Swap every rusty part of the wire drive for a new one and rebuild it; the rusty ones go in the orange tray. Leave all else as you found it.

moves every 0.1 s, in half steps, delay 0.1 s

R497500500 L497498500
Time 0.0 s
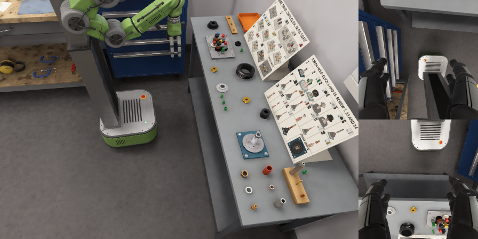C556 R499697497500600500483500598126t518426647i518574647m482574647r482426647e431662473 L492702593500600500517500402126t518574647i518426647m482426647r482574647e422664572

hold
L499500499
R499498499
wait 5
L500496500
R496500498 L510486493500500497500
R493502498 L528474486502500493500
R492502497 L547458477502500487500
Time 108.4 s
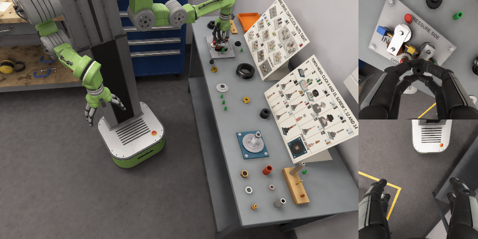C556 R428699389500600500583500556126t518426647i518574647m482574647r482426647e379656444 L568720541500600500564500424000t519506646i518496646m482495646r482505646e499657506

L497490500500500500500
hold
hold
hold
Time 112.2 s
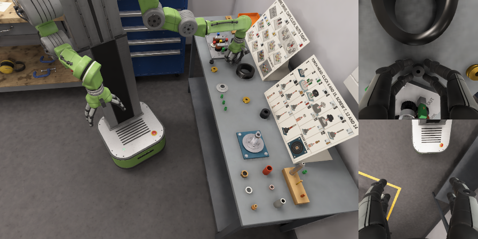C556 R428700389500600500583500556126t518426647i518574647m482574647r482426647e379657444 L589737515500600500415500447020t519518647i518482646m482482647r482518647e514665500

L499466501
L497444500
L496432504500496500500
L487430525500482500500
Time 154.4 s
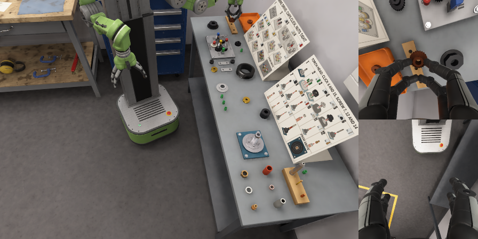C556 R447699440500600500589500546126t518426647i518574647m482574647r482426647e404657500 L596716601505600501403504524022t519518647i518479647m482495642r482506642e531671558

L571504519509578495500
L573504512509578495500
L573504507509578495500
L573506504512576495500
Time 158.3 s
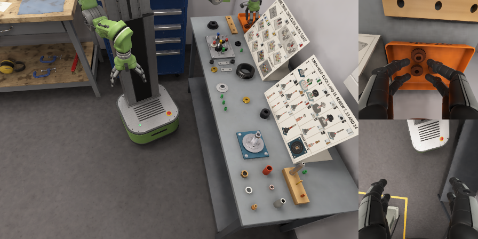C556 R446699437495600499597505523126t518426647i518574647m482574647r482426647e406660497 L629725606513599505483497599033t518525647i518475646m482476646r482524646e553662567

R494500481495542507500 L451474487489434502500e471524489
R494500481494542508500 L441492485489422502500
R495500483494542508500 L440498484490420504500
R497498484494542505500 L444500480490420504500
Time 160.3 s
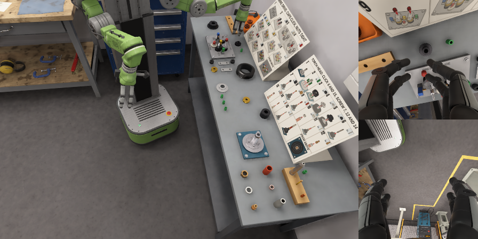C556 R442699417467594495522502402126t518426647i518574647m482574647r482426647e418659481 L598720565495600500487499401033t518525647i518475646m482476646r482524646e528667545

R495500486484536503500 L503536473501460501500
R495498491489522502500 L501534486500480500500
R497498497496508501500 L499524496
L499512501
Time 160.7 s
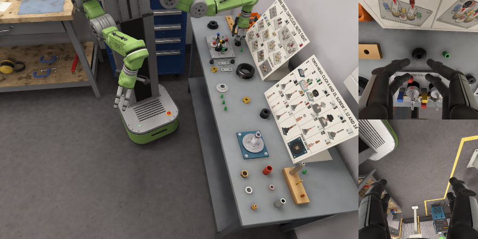C556 R442700414463593493501493400126t518426647i518574647m482574647r482426647e420659478 L599727560493600499512500401033t518525647i518475646m482476646r482524646e528667543

hold
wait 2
L497498500
L497498500500498500500
R496500501 Le500506500
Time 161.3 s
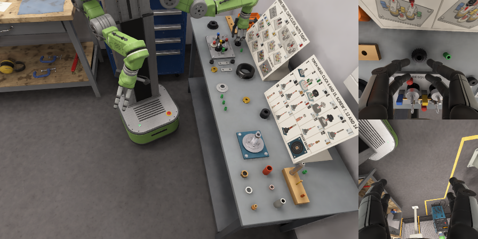C556 R442700414463593494501494400126t518426647i518574647m482574647r482426647e420658478 L599728560493600499512500401033t518525647i518475646m482476646r482524646e528668543

hold
R496498501
hold
hold
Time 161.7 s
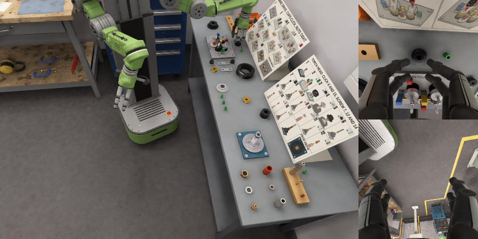C556 R442699414463593494501493400126t518426647i518574647m482574647r482426647e420658478 L599728560493600499513500401033t518525647i518475646m482476646r482524646e528669543

L496510501
L494520500500502500500
L494524500
L497522500
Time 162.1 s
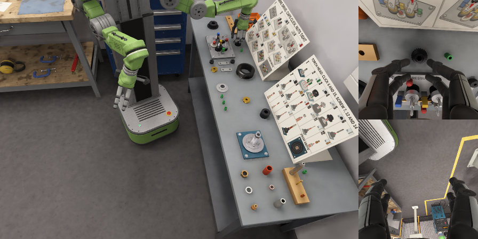C556 R442699415463593494501494400126t518426647i518574647m482574647r482426647e420658478 L599731560493600499512500401033t518525647i518475646m482476646r482524646e528669543

L499520501
L499514501
hold
hold
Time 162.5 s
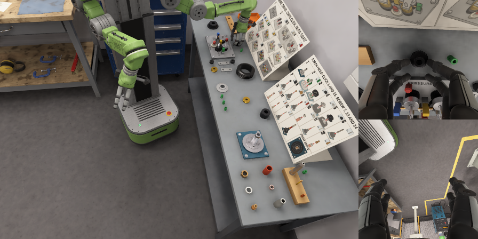C556 R442699415463593494501494400126t518426647i518574647m482574647r482426647e420658478 L599735560493600499512500401033t518525647i518475646m482476646r482524646e528671543

hold
Li500502500m500502500r500498500
Li500508500m500508500r500492500
Lt500498500i500502500m500502500r500498500
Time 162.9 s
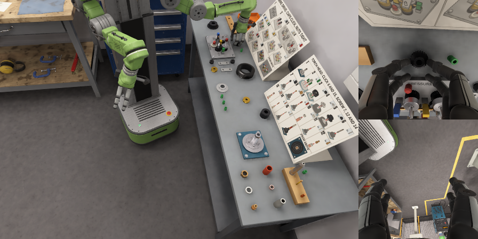C556 R442699414463593494501494400126t518426647i518574647m482574647r482426647e420658478 L599735560493600499512500401031t518525647i518477646m482478646r482522646e528671543

Lt500494498i500507498m500507498r500493498
hold
Lt500492498i500508498m500506498r500494498
L497502500t500494499i500507498m500505498r500495498
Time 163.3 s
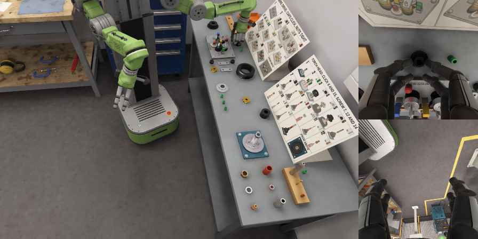C556 R442699414463593494501494400126t518426647i518574647m482574647r482426647e420658478 L599735560493600499512500401024t518520645i518481645m482483645r482516645e528671543

Lt500494499i500508498m500505499r500495499
Lt500493498i500510497m500505498r500495498
R499500501 L497502500500500500500t500493498i500511497m500505499r500495499
L497494500t500492497i500512496m500504498r500495498
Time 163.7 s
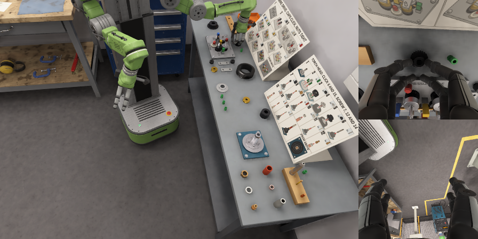C556 R442699414463593494501494400126t518426647i518574647m482574647r482426647e420658478 L599735560493600499512500401023t518520646i518480646m482489643r482511643e528671543

L496484501t500491497i500514495m500504498r500496498
L499464501t500490496i500515494m500504498r500496498
L499444501t500489496i500516493m500504498r500496498
L490430501t500488495i500518493m500505498r500495498
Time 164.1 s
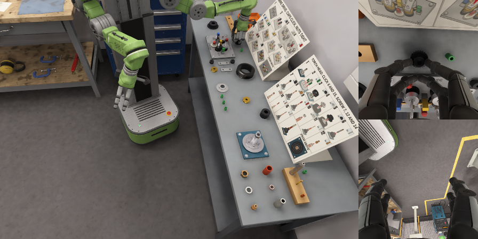C556 R442700415463593494501494400126t518426647i518574647m482574647r482426647e420658478 L599730560493600499512500401023t518520646i518481646m482493641r482507641e527670543

L477424502
L452424500t500486495i500520492m500506498r500494498
L425432500t500485495i500521491m500507497r500493497e440482490
L402446499e420490486
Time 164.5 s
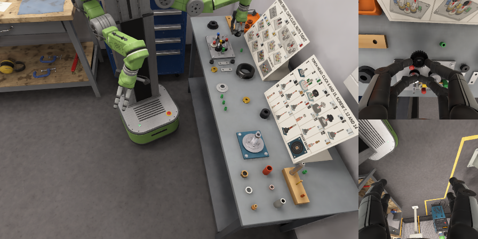C556 R442700415463593494501494400126t518426647i518574647m482574647r482426647e420658478 L592715559494600500512500401023t518519646i518481646m482493641r482506641e523664542

L392460500
L391484501
L399506502
L423526502
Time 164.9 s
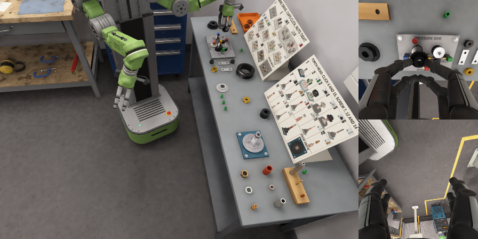C556 R442700415463593494501494400126t518426647i518574647m482574647r482426647e420658478 L570709559495600500512500401023t519519646i518481646m482494641r482506641e504663538

L450538502
L476538500
L493528501
L499514501
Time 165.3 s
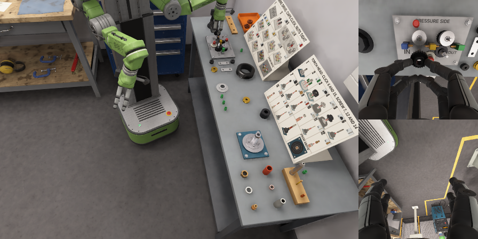C556 R442700415463593494501494400126t518426647i518574647m482574647r482426647e420658478 L561717559493600499512500401023t519519646i518481646m482494641r482506641e494666535

hold
hold
hold
hold
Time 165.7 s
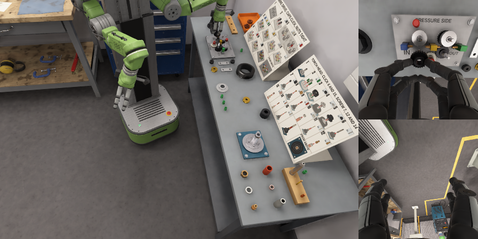C556 R442700415463593494501494400126t518426647i518574647m482574647r482426647e420658478 L561717559493600499512500401023t519519646i518481646m482494641r482506641e494666535

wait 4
L500500503
hold
hold
hold
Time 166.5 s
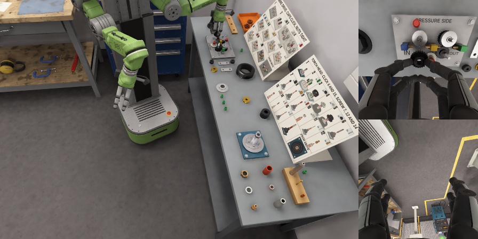C556 R442700415463593494501494400126t518426647i518574647m482574647r482426647e420658478 L562717559493600499512500401023t519519646i518481646m482494641r482506641e494666535

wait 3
L497500500
L497504500
L499508499
L500510500
L499510501
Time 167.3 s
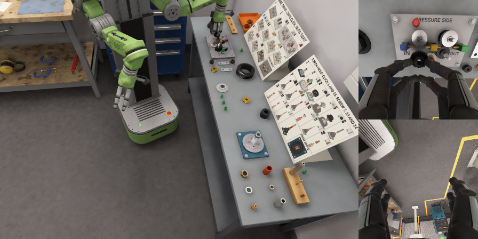C556 R442700415463593494501494400126t518426647i518574647m482574647r482426647e420658478 L561718559493600499512500401023t519519646i518481646m482494641r482506641e494667535

L499510501
L499510501
L499510501e500510500
L499510501e500510500
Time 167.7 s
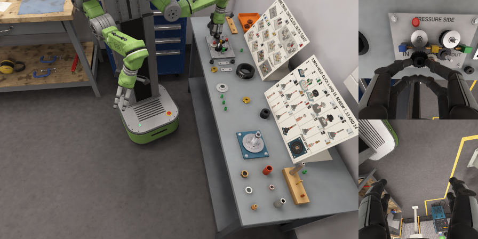C556 R442700415463593494501494400126t518426647i518574647m482574647r482426647e420658478 L562721559493600499512500401023t519519646i518481646m482494641r482506641e494668535

L499510501e499508499
L499508501e499506499
L497510500
L499510501
